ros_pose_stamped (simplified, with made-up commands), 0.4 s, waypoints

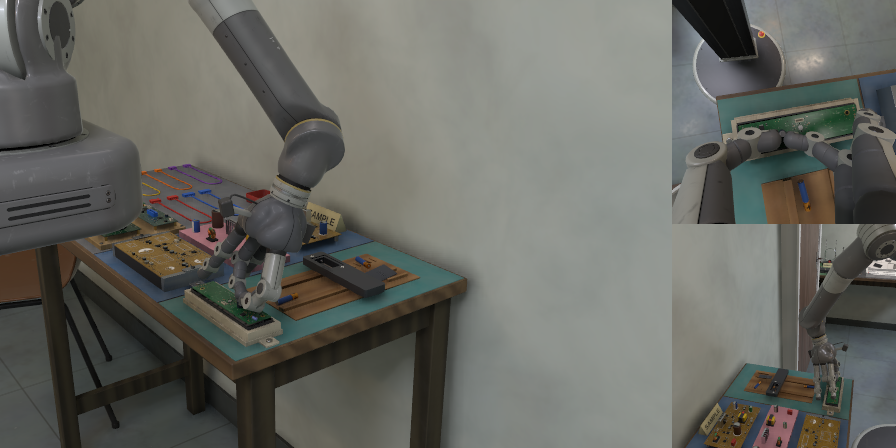R 411 168 41, -40 15 -91, 21 98 7, 2, tips 0 -16 158, 30 102 174, 0 10 160, -30 105 172. Base. Camera -115 -719 521, 59 74 -33, 78 -62 1
pose: {position: {x: 0.4107, y: 0.1676, z: 0.0406}, orientation: {x: -0.097, y: -0.971, z: -0.055, w: 0.210}}
gripper: {position: 0.0024}
thumb: {thumb_x: 0.0000, thumb_y: -0.0157, thumb_z: 0.1579}
index: {index_x: 0.0303, index_y: 0.1020, index_z: 0.1740}
middle: {middle_x: 0.0000, middle_y: 0.0099, middle_z: 0.1601}
ring: {ring_x: -0.0303, ring_y: 0.1052, ring_z: 0.1720}
base: {forward: 0.0000, left: 0.0000, turn_left: 0.000}

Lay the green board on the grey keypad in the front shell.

pose: {position: {x: 0.4109, y: 0.1660, z: 0.0315}, orientation: {x: -0.103, y: -0.971, z: -0.055, w: 0.210}}
gripper: {position: 0.0000}
thumb: {thumb_x: 0.0000, thumb_y: -0.0111, thumb_z: 0.1549}
index: {index_x: 0.0303, index_y: 0.1080, index_z: 0.1697}
middle: {middle_x: 0.0000, middle_y: 0.0028, middle_z: 0.1557}
ring: {ring_x: -0.0303, ring_y: 0.1051, ring_z: 0.1720}
base: {forward: -0.0002, left: 0.0000, turn_left: 0.000}
